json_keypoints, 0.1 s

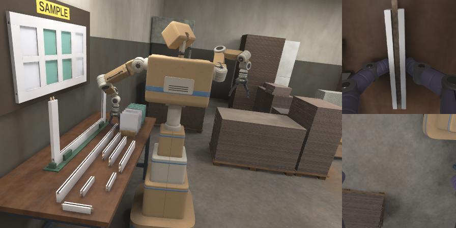R 170 -497 1137, 0 0 -100, 0 100 0, 126, tips 0 -74 146, 0 74 147. L 231 477 743, 0 0 -100, 8 100 0, 11, tips 0 13 145, 0 -15 146. Base. Camera -1492 87 1453, 95 -4 -30, -1 -99 11
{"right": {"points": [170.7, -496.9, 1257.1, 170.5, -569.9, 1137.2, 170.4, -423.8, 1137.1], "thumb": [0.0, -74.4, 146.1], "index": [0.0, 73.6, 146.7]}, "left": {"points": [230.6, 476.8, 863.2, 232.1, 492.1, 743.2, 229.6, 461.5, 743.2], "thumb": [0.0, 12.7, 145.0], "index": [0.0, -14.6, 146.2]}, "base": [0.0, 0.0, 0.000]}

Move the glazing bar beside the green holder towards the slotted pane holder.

{"right": {"points": [170.7, -496.7, 1257.2, 170.4, -569.8, 1137.3, 170.2, -423.7, 1137.2]}, "left": {"points": [230.8, 476.6, 862.7, 231.9, 486.6, 742.7, 230.2, 466.7, 742.7], "thumb": [0.0, 4.7, 142.0], "index": [0.0, -0.6, 141.2]}, "base": [0.1, 0.0, 0.000]}
